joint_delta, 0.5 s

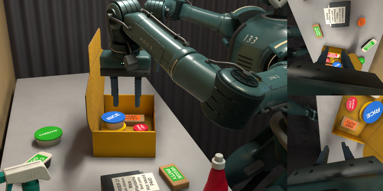R joints 101 39 -84 116 -82 102 -46, 391 -140 177, 7 -9 -99, 83 55 1, 41. L joints 102 50 -79 99 103 -106 -40, 449 234 229, 0 -6 -100, 100 -4 0, 40. Torso joints 272. Base. Camera 399 991 577, 1 -91 -40, -100 -1 0

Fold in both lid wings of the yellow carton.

R561503479338549509473500 L544352444277490508421500 B500500500
